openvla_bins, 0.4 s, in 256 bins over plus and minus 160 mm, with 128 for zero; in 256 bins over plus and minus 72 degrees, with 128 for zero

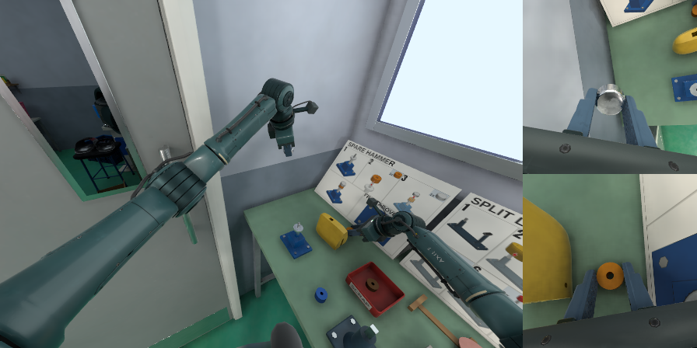R 358 223 691, -35 37 86, 82 -33 47, 32. L 89 -87 584, 25 47 85, 3 87 -49, 32. Base. Camera 589, 0 -83 -55

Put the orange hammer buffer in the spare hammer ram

128 126 127 128 128 128 48 128 128 128 128 128 128 52 128 128 128
